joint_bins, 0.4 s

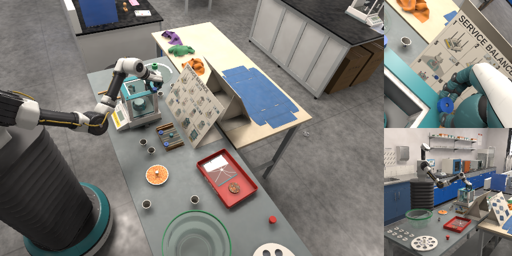R joints 36 26 85 7 -88 26, 566 -456 244, 1 1 -100, 84 -55 0, 17, tips 10 31 124, 24 62 125, 6 64 125, -10 41 57, -21 41 52. Torso joints 443. Base. Camera -341 -911 1123, 63 16 -76, 31 -95 6

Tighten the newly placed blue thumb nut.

160 97 71 40 96 237 3 129 128 128 128 128 128 128 128 128 127 130 127 128 128 128 128 128 128 128
